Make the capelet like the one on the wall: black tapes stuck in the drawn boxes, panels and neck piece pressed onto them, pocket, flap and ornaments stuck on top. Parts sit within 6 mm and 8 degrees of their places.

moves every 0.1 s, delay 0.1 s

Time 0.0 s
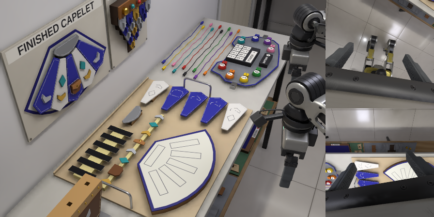C539 R596671486500600500474500404110e660647496 L568669400500600500526500597110e609640346

hold
R500498500 L500498500
R500493500e500493500 L500493500e500493500
R500487500e500486500 L500487500e500486499
R500482500e500481500 L500482500e500481500
R500477500e499479499 L500477500e500480501
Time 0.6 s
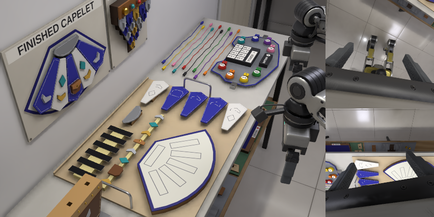C539 R596666486500600500474500404110e660642496 L568663400500600500526500597110e609635347

R500474500e498478498 L500474500e500479503
R500477500e499479499 L500477500e500480502
R500480500e500480500 L500480500e500480500
R500480500e500480500 L500480500e500480500
R500480500e500480500 L500480500e500480500
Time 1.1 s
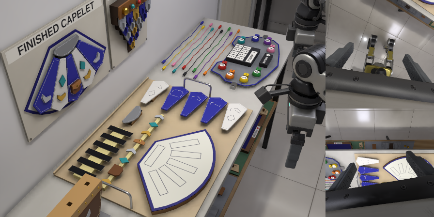C539 R596653486500600500474500404110e660630496 L568651400500600500526500597110e609624347

R500481500e500480500 L500481500e500480499
R500482500e501480501 L500482500e500480499
R500480500e500480500 L500480500e500480500
R500480500e500480500 L500480500e500480500
R500480500e500480500 L500480501e500480500
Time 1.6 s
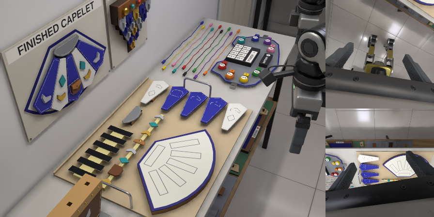C539 R596642486500600500474500404110e660619496 L568640400500600500526500597110e609613347

R500480500e500480500 L500480500e500480500
R500480500e500480500 L500480500e500480500
R500484500e501481502 L500484500e500480498
R500490500e502484503 L500490500e500482496
R500496500 L500495500
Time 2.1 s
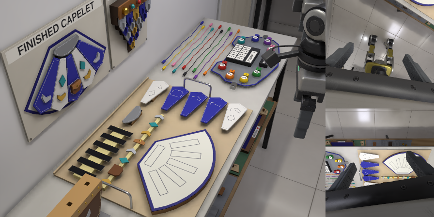C539 R596633486500600500474500404110e660609496 L568631400500600500526500597110e609602346

R500499500
hold
hold
L500500500
hold
B507500496
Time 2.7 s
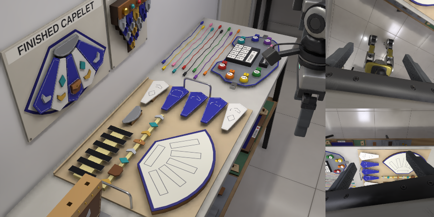C539 R596633486500600500474500404110e660608496 L568630400500600500526500597110e609602346

B518500489
B531499482
B543499475
B552499470
R499500501 L499500501 B558499466
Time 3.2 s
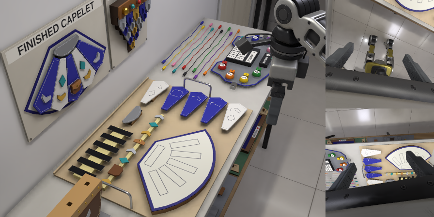C539 R585633497500600500467500406110e650608502 L552630413500600500533500594110e588602356

B561498464
B562498463
L500500501 B560498465
B554498468
B546498472
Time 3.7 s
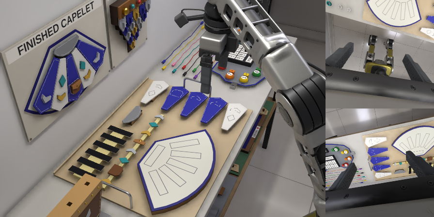C539 R568633518500600500454500411110e634608515 L523630439500600500546500589110e552602379

B537499478
B526500485
L501499498 B513500492
B502500501
B498500510
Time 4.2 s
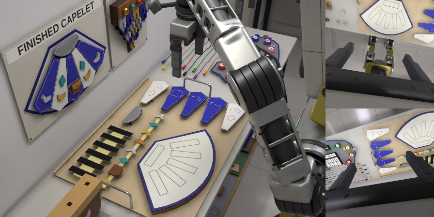C539 R562633527500600500450500413110e628608520 L514630450500600500550500587110e540602388

B499500519
B500500528
R498501500 L498501500 B501500538
R499500499 B501500546
B501500553
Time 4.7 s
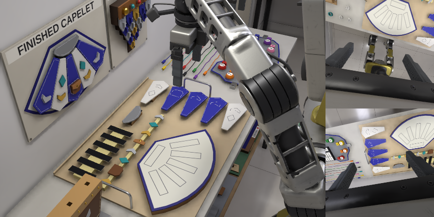C539 R550633520500600500461500408110e616608521 L512630438500600500539500592110e545602379

B500500560
L500500499 B500500566
B500500571
B500500575
B500500578
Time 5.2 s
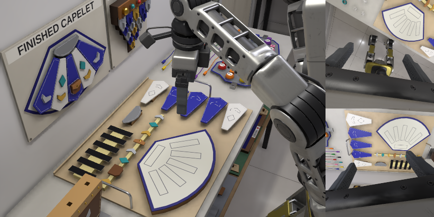C539 R527633501500600500486500401110e590608519 L511630411500600500514500599110e558602363

R500500499 B500500579
B500500580
B500500579
B500500577
B500500574
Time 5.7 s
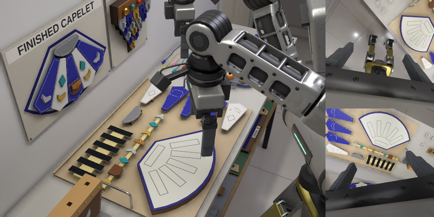C539 R508633474500600500513500401110e567608510 L517630384500600500487500599110e573602352

B500500570
B500500565
R500500501 B500500559
B500500552
B500500545
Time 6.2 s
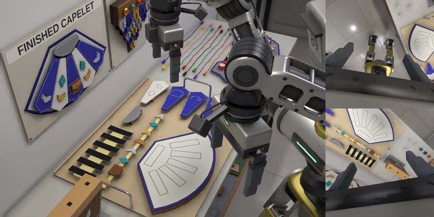C539 R498633445500600500539500408110e542608493 L530630360500600500461500592110e596602344

B500500536
L499500501 B500500527
R500500501 B500500518
B500500509
R500500501
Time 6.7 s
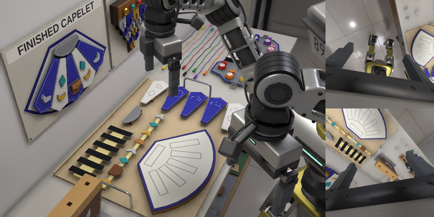C539 R496633435500600500548500412110e536608487 L536630353500600500452500588110e603602343

hold
hold
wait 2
R500500501
R498501505500502500500
R496503510500504499500
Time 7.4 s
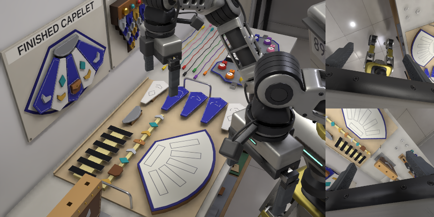C539 R496633436500600500546500411110e536608488 L536630353500600500452500588110e602602343

R494505517499506499500
R492507523499508499500
R491510529499511498500
R490514534499513497500e503510522
R490518539499514496500e504512525
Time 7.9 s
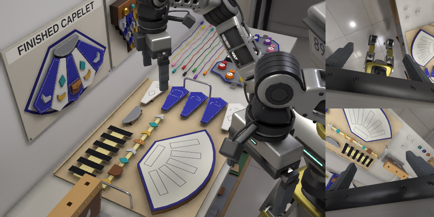C539 R491638449503600498530497405110e536613497 L536630353500600500452500588110e602602343

R491523542499515494500e503517527
R493530544499516493500e502521529
R495536545499516492500e502526531
R499542543498516490500e501530531
R502549539498515488500e501534530
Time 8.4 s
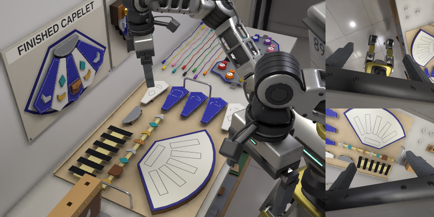C539 R489656473516598492499492400110e538626514 L536630353500600500452500588110e602602343

R505555534499514487500e500539528
R509559527499513486500e499543525
R510561520498511487500e500546522
R505557514497510490500
R497548510497509495500
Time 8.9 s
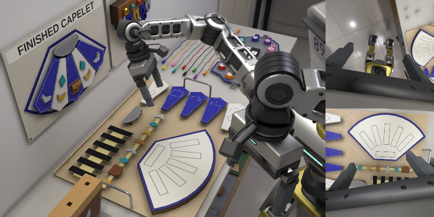C539 R492688487536591481474490404110e538650527 L536630354500600500452500588110e602602343

R491539506497507499500e496537506
R487533500498506501500e494534502
R484531494499504502500e491532498
R483530489499503502500e488530495
R482528484500501503500e485528491
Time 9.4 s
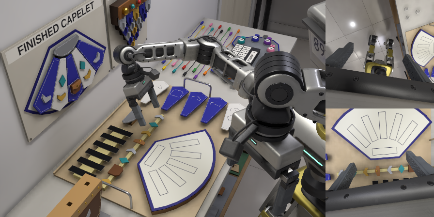C539 R485707486533591473464486408110e533669527 L536630353500600500452500588110e603601343

R482525480501499504500e483521488
R481520475502498504500e482517485
R480516473503497504500e480513482
R480512472503496505500e481510481
R480508472504496507500e482506481
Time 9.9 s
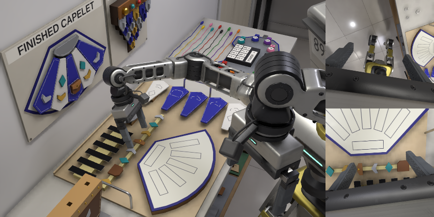C539 R474717473527594478470487406110e523678518 L536630353500600500452500588110e602602343

R481505472505496507500e482502480
R482500473505496507500e482497480
R482497474505496508500e483495480
R483495477505496508500e485494481
R485494479505496508500e487495482
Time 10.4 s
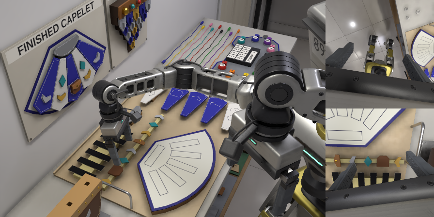C539 R464717458515598490478493403110e513677506 L536630353500600500452500588110e602602343

R486493481505496508500e490493485
R487492484504497507500e491493486
R489492487503498506500e492492488
R492493490503498505500e495492492
R494494493503498504500
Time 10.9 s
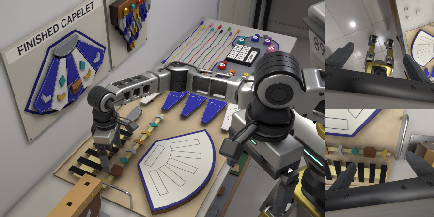C539 R458713450503600498484499401110e508673499 L536630353500600500452500588110e602602343

R495495495502499503500
hold
R499500499500500501500
R500500500
hold
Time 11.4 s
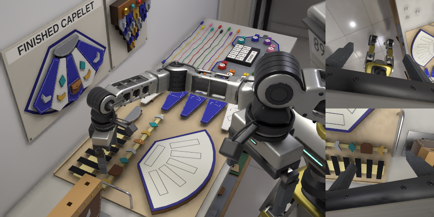C539 R456712449500600500485500401110e507672498 L536630353500600500452500588110e602602343

hold
R495502502500502500500
R489504504500505500500
R479510507500509500500
R470516510500513500460
R466526512500515500460
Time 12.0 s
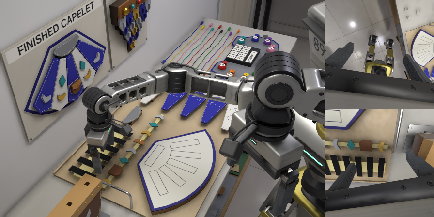C539 R450715451500600500475500403107e505673493 L536630353500600500452500588110e602602343

R467533512500515500460
R474536509500513500466
R482534506500509501500
R489526504500505501500
R494516502
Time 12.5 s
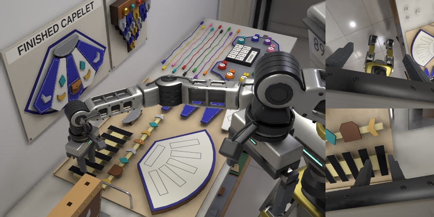C539 R436732456501600500454500411036e502678483 L536630353500600500452500588110e602602343

R497507500
R499502500
hold
hold
R500505500
R500511500
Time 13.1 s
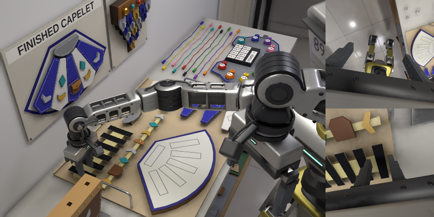C539 R435736456500600500453500412036e502679482 L536630353500600500452500588110e602602343

R500513500
R499510500
R500506500500501500500
R500504500
hold
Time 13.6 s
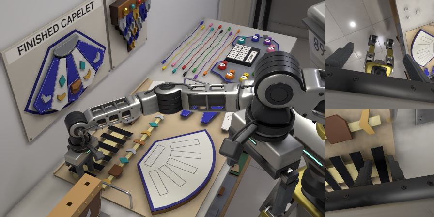C539 R435741457500600500453500412036e502681481 L536630353500600500452500588110e602602343

R500500500500500500474
hold
hold
R500500500
hold
hold
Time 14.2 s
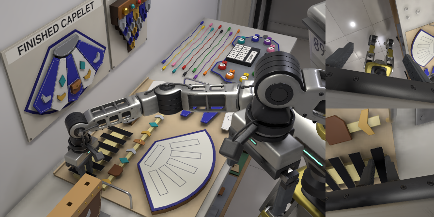C539 R435741456500600500452500412022e502681481 L536630353500600500452500588110e602602343

R501494500
R504488499500501500500
R518486496500506500500
R534489494500511500500
R546493491500515500500
R555497489500518499500
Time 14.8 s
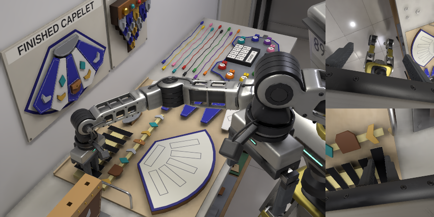C539 R445736454499600500443500418022e507680495 L536630353500600500452500588110e602602343

R559500488500519499500
R559500487499520499500
R559500487499520499500
R558501488500520499500
R553501489500518499500
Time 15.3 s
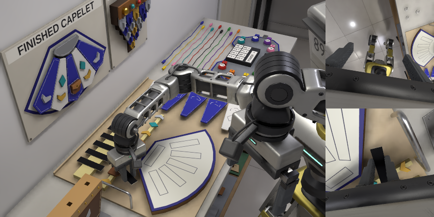C539 R476735447499600500417499444022e515679509 L536630353500600500452500588110e602602343

R546501490499515499500
R533502493499511499500
R521502496500507499500
R510502498500504499500
hold
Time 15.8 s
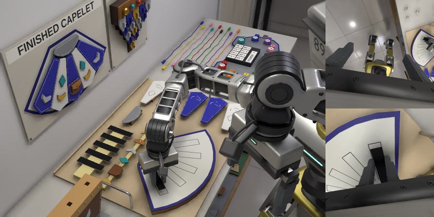C539 R495736443500600500407500463022e518679512 L536630353500600500452500588110e602602343

hold
hold
R499503500
R499507500
R500508499
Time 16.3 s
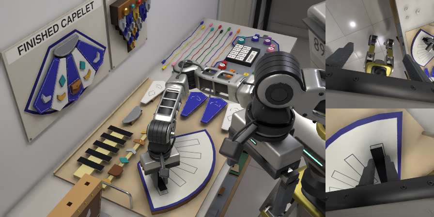C539 R495737443500600499407500463022e518680512 L536630353500600500452500588110e602602343

R500506499
R500504500
R500502500500500500510e499497499
R500500500500500500509
hold
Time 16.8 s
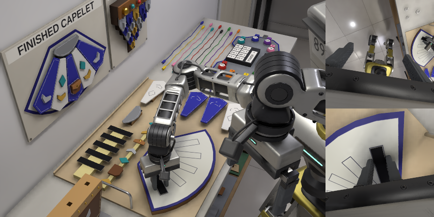C539 R495739443500600500407500463032e517679512 L536630353500600500452500588110e602602343

hold
R499500502
R496498509
R494496515501500500500
R496496511
R498498504
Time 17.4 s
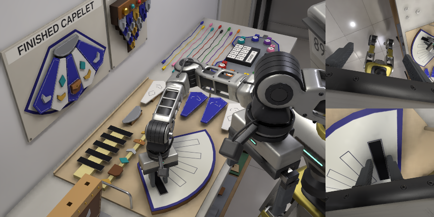C539 R493738447500600500407500463031e519678514 L536630353500600500452500588110e602602343

hold
hold
R500500500500500500468
hold
hold
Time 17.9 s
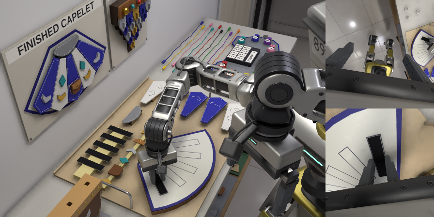C539 R493738448500600500407500463000e520678514 L536630353500600500452500588110e602602343

hold
hold
R500502500
R500504500
R500504500
R500503500
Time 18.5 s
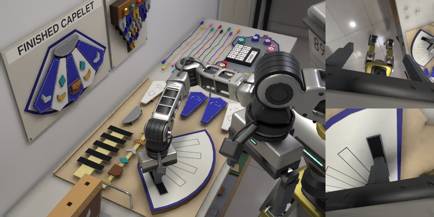C539 R493739448500600500407500463000e520678514 L536630353500600500452500588110e602602343

R500500500
R500497500
R499496503
R497498506
R498501505
R499503502
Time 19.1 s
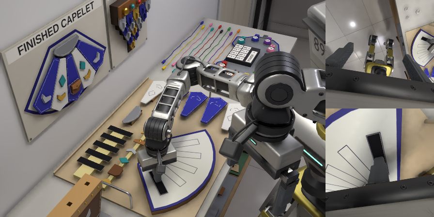C539 R492738449500600500407500463000e520677515 L536630353500600500452500588110e602602343

R500504501
R500504500
hold
R500503500
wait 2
R499497501
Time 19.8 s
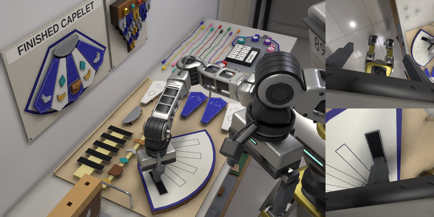C539 R492739450500600500407500463000e520678515 L536630353500600500452500588110e602602343

R495492502500498500500
R482489506500493500500
R467491511500488500536
R455495514500484500500
R449498516500482500500
